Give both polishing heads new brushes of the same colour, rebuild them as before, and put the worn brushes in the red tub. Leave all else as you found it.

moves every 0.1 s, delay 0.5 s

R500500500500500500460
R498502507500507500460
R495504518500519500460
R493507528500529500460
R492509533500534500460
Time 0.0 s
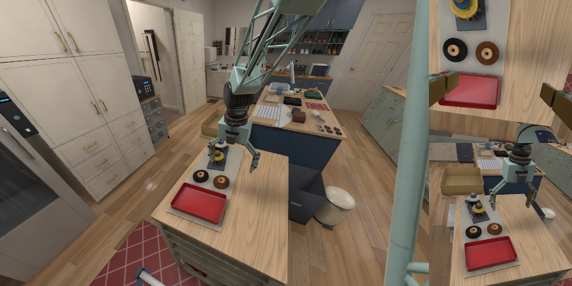C536 R520623371500600500593500463176e538458287

R491509535500536500460
R491510536501537500460
R491509535502537500460
R491509535502537500460
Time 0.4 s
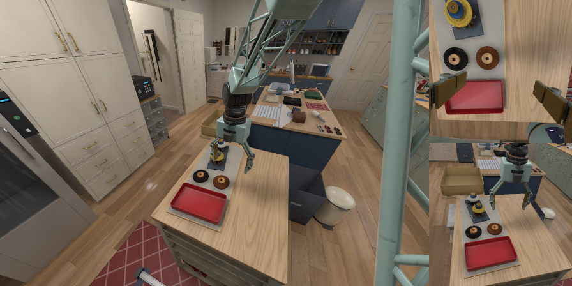C536 R518624376500600500585500447145e538459290

R491509535502537500464
R491509535502537500500
R492509535502536501500
R492509536502536501500
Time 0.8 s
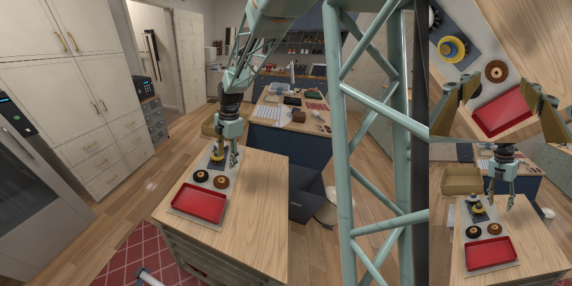C536 R514628393501600499538498408080e534468305

R492510536502537500500
R491509535502537500500
R491509535502537500500
R491509536502537500500
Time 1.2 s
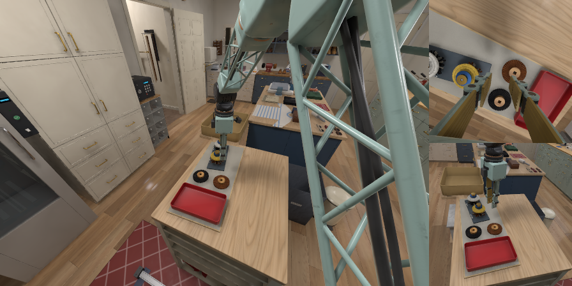C536 R510632408500600499484499401044e531477317

R491509532502534500500
R493507528502529500500
R496504519502520501500
hold
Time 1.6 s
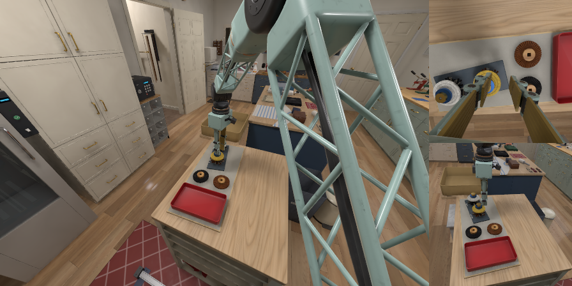C536 R507635421500600499440499420044e529484325

R500500501
hold
R500501500501500500500
R501507497
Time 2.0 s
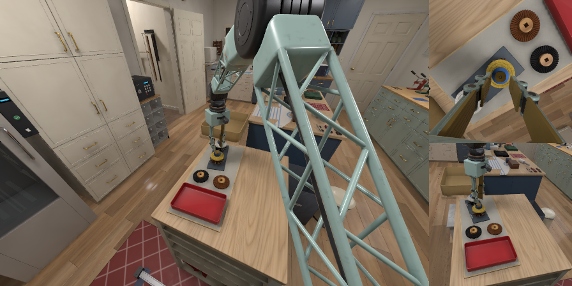C536 R503639434500600498409500458044e526495336

R501517492
R501523492
R501520496
R501513499
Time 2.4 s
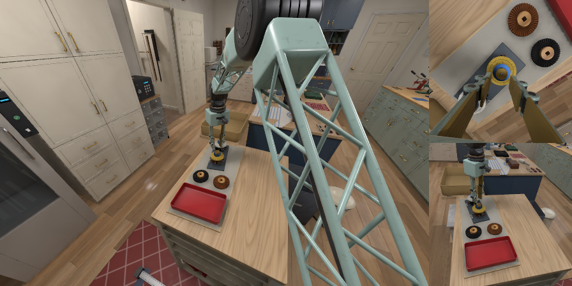C536 R503639435500600500409500459044e526495336

R500507500
R500502500
R500500500500500500476
hold
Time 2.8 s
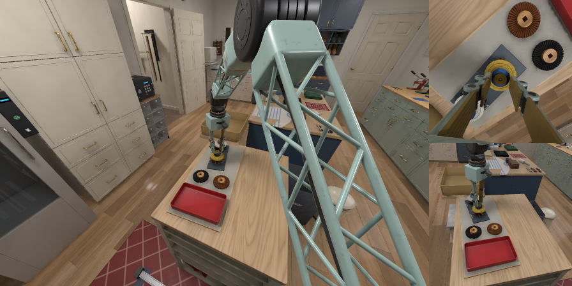C536 R504647432500600500409500459044e526496337

hold
hold
hold
hold
hold
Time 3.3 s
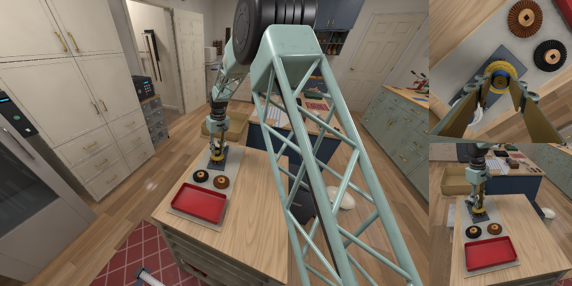C536 R504649432500600500409500459044e526497338

hold
hold
hold
R500500500500482500500
R500500500500465500500
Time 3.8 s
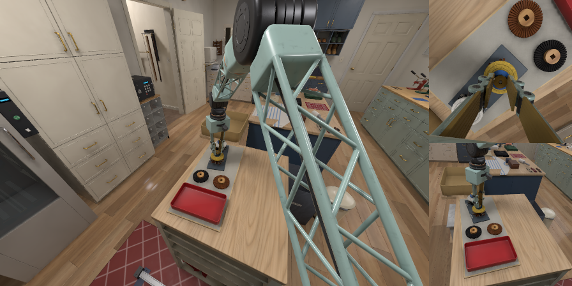C536 R504649432500600500409500459031e526497338

R500500500500458499500
R500500500500458500500
R500500500500458500500
R500500500500458500500
R500500500500458500500
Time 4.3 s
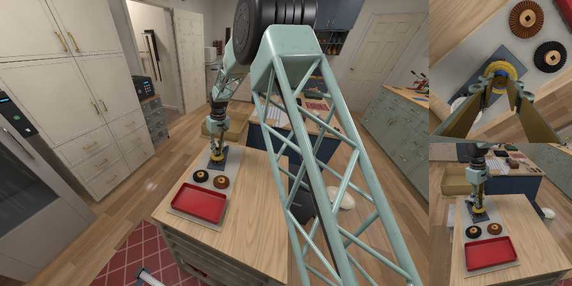C536 R504649432500600500417500444030e526497338

R500500500500458500500
R500500500500458500500
R500500500500458500500
R500500500500458500500
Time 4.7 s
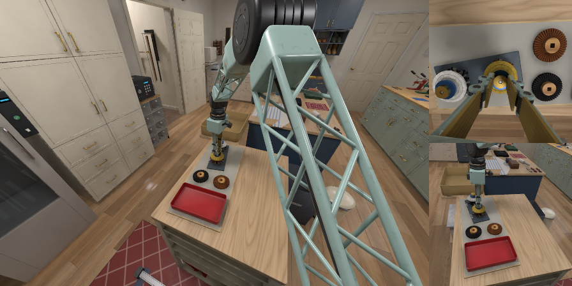C536 R504649432500600500458500409030e526497338

R500500500500458500500
R500500500500459500500
R500500500500459500500
R500500500500458500500
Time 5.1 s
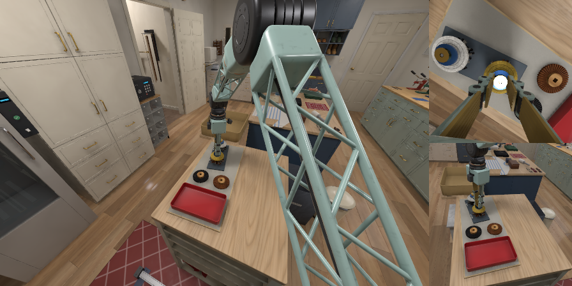C536 R504649432500600500519500402030e526497338

R500500500500458500500
R500500500500458500500
R500500500500458500500
R500500500500458500500
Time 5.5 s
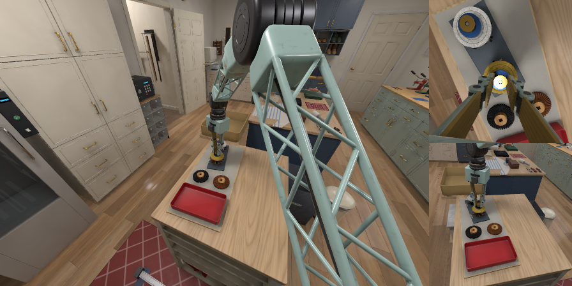C536 R504649432500600500578500437030e526497338

R500500500500459500500
R500500500500459500500
R500500500500458500500
R500500500500458500500
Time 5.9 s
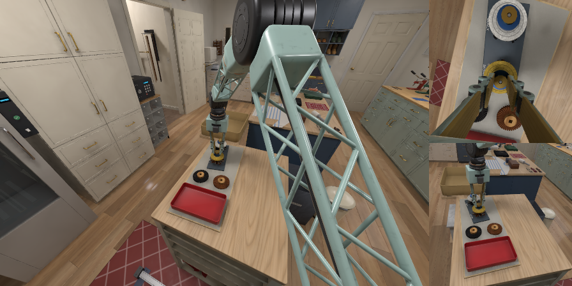C536 R504649432500600500600500495030e526497338

R500500500500458500500
R500500500500458500500
R500500500500458500500
R500500500500458500500
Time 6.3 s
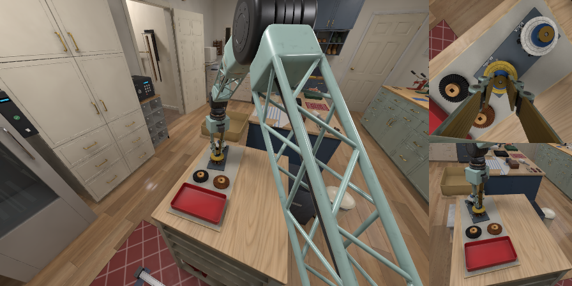C536 R504649432500600500584500554030e526497337

R500500500500458500500
R500500500500458500500
R500500500500458500500
R500500500500459500500
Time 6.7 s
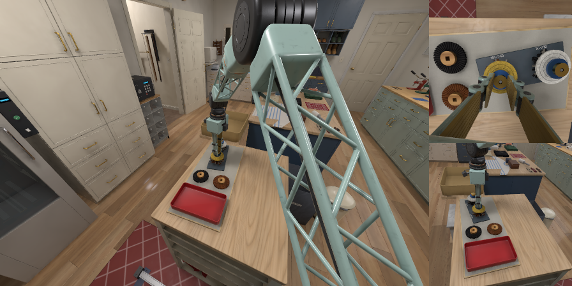C536 R504649432500600500544500590030e526497337

R500500500500458499500
R500500500500458499500
R500500500500459500500
R500500500499458500500
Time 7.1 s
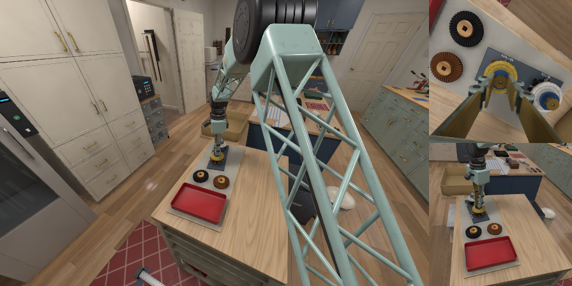C536 R504649432500600500483500598030e526497337

R500500500499458500500
R500500500500458500500
R500500500501463500510
R500500500501479500509
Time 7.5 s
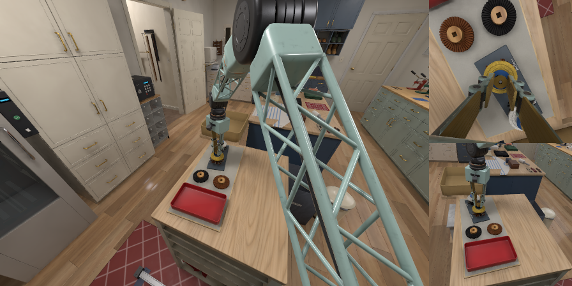C536 R504649432500600501423500564030e526497337

R500500500500494500500
hold
hold
hold
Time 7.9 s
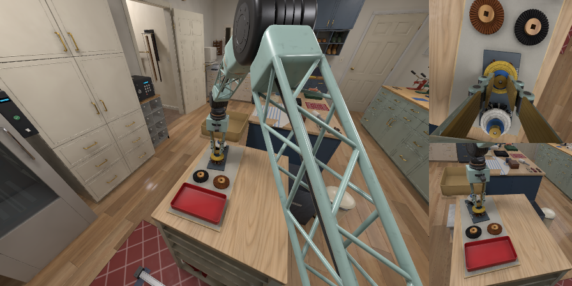C536 R504649432500600500401500515030e526497338

hold
hold
R500500500500517500500
R500500500500534500500
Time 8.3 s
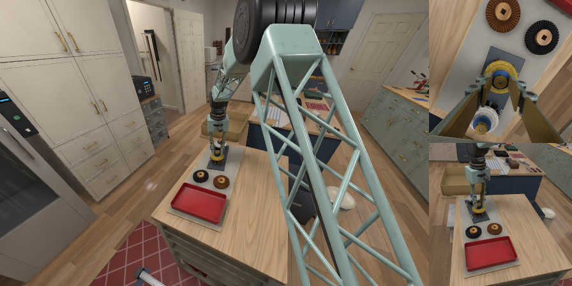C536 R504649432500600500400500496039e526497337

R500500500500542500500
R500500500500542500500
R500500500500542500500
R500500500500542500500
R500500500500542500500
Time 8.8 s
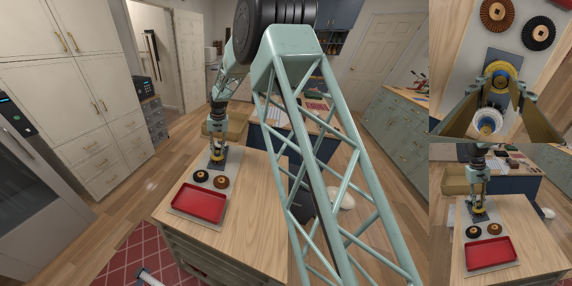C536 R504649432500600500401500513039e526497337

R500500500500542500500
R500500500500541500500
R500500500500542500500
R500500500500542500500
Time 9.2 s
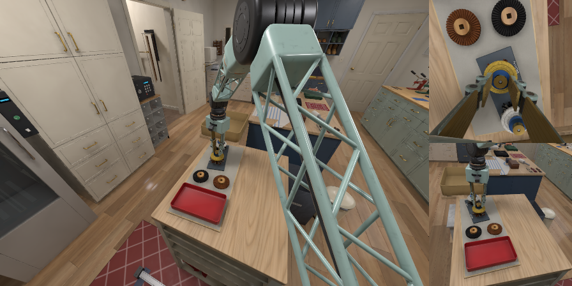C536 R504649432500600500433500574039e526497337

R500500500500542500500
R500500500500542500500
R500500500500542500500
R500500500500541500500
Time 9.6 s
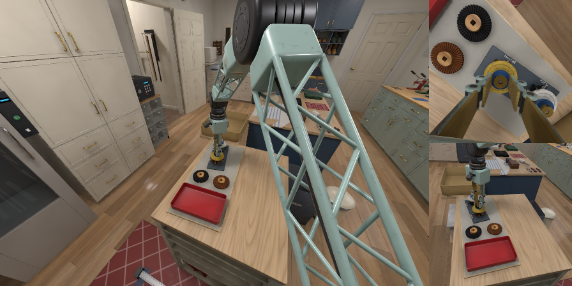C536 R504649432500600500481500598039e526497337

R500500500500541500500
R500500500500542500500
R500500500500542500500
R500500500500541500500
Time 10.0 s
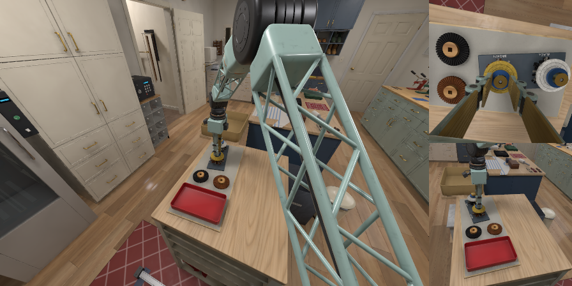C536 R504649432500600500550500587039e526497337

R500500500500541500500
R500500500500542500500
R500500500500542500500
R500500500500542500500
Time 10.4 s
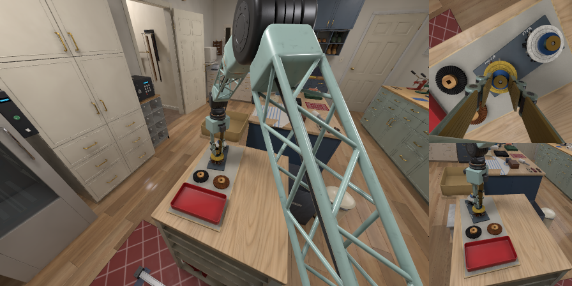C536 R504649432500600500591500542039e526497337

R500500500500542500500
R500500500500541500500
R500500500500541500500
R500500500500541500500
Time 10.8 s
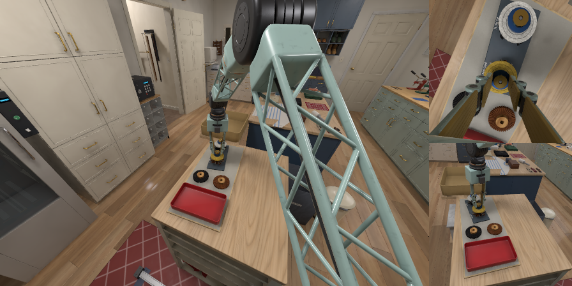C536 R504649432500600500598500481039e526497338

R500500500500542500500
R500500500501542500500
R500500500501542500500
R500500500500542500500
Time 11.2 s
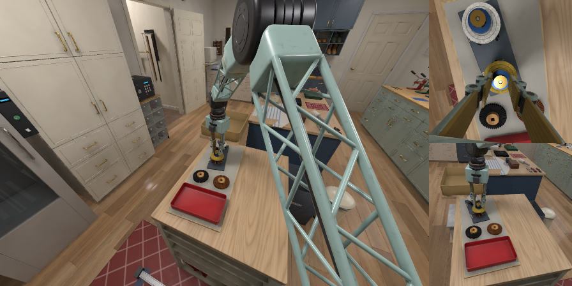C536 R504649432500600500574500433039e526497338

R500500500500542500500
R500500500500542500500
R500499500500541500500
R500500500500541500500
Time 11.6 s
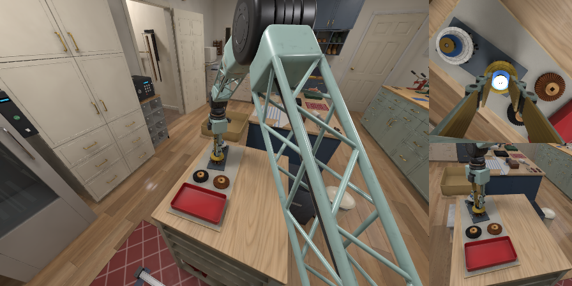C536 R504649432500600500521500402039e526497338

R500501500500542500500
R500500500501542500500
R500500500501536500500
R500500499500521500500
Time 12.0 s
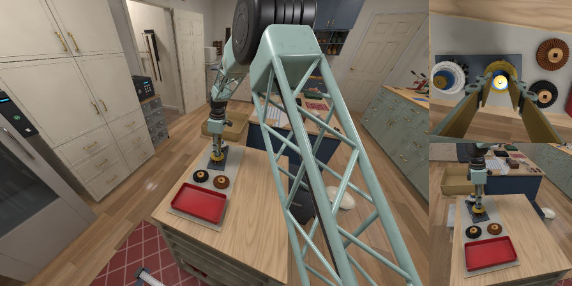C536 R504648432500600500453500412039e526497338

R500500500
hold
R500499500500499500481
hold
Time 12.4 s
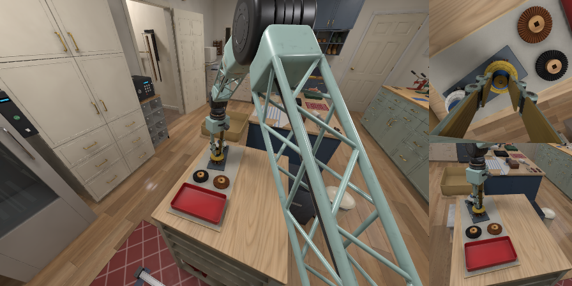C536 R504649432500600500414501449039e526497337

hold
hold
hold
hold
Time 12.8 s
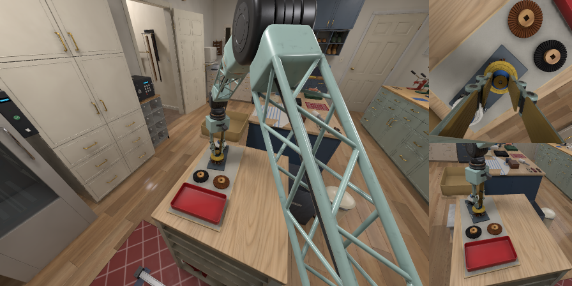C536 R504649432500600500409500459039e526497338

hold
hold
R500501500500483500500
R500501500500465500500
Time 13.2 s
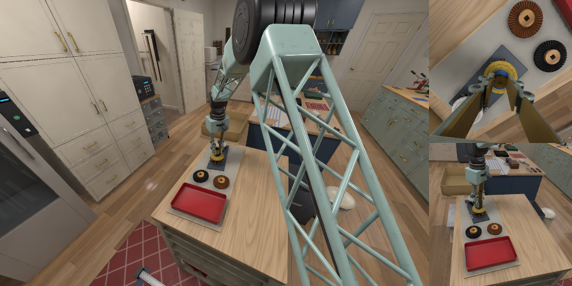C536 R504648432500600500409500459030e526497337

R500501500500458500500
R500501500500458500500
R500500500500458500500
R500500500500459500500
R500500500500458500500
R500501500500458500500
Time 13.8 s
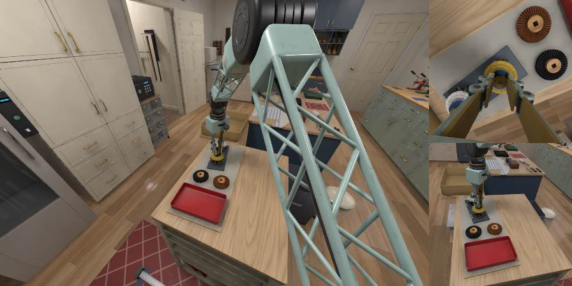C536 R504648432500600500427500432030e526497337

R500501500499458500500
R500501500499458500500
R500500500500458500500
R500500500501458500500
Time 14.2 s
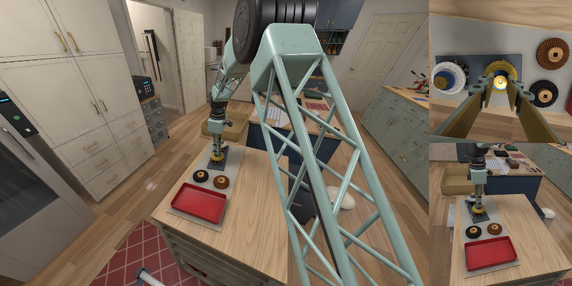C536 R504648432500600501480501402030e526496337

R500500500500459500500
R500500500500459499500
R500500500500458499500
R500500500500458500500
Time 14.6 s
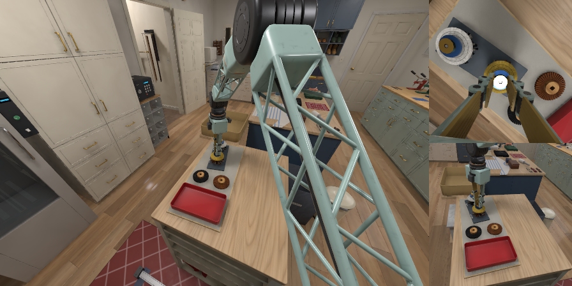C536 R504648432500600500542500409030e526497338

R500500500500458500500
R500500500500458500500
R500500500500458500500
R500500500500458500500
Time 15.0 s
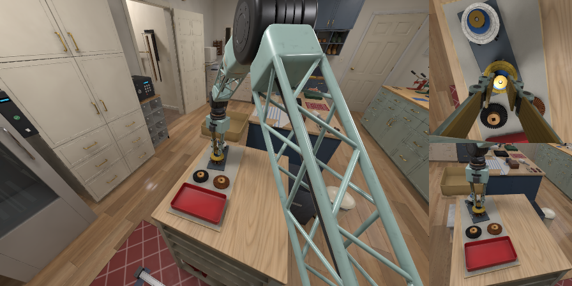C536 R504648432500600500587500450029e526497337

R500500500500458499500
R500500500500458500500
R500500500500458500500
R500500500500459500500
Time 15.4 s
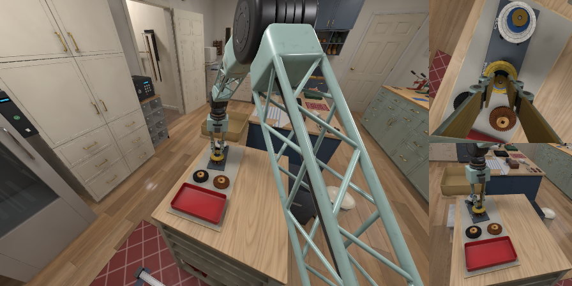C536 R504648432500600500600500503028e526497337

R500500500500458500500
R500500500500458500500
R500500500500458500500
R500500500500459500500
